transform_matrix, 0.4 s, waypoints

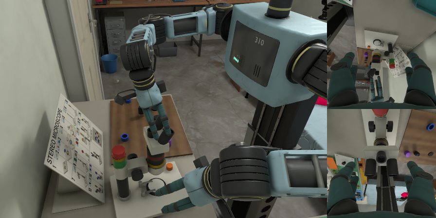R 433 17 348, -22 1 -97, -5 -100 0, 110, tips 19 -63 131, 19 63 131, -19 63 131, -19 -63 131. L 444 275 347, 6 -54 -84, 99 12 0, 112, tips 19 66 131, 19 -66 131, -19 -66 131, -19 66 131. Base. Camera 623 567 811, -29 -75 -59, -93 36 1
right matrix: 0.973 -0.055 -0.223 0.433 -0.054 -0.999 0.009 0.017 -0.223 0.004 -0.975 0.348; gripper: 0.110; thumb: 0.019 -0.063 0.131; index: 0.019 0.063 0.131; middle: -0.019 0.063 0.131; ring: -0.019 -0.063 0.131
left matrix: -0.098 0.993 0.060 0.444 0.832 0.115 -0.543 0.275 -0.546 -0.003 -0.837 0.347; gripper: 0.112; thumb: 0.019 0.066 0.131; index: 0.019 -0.066 0.131; middle: -0.019 -0.066 0.131; ring: -0.019 0.066 0.131
base: 0.000 0.000 0.000

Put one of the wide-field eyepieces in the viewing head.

right matrix: 0.973 -0.054 -0.226 0.432 -0.054 -0.999 0.008 0.017 -0.226 0.005 -0.974 0.359; gripper: 0.111; index: 0.019 0.064 0.131; middle: -0.019 0.064 0.131; ring: -0.019 -0.063 0.132
left matrix: -0.098 0.993 0.060 0.444 0.832 0.115 -0.543 0.274 -0.546 -0.003 -0.838 0.347
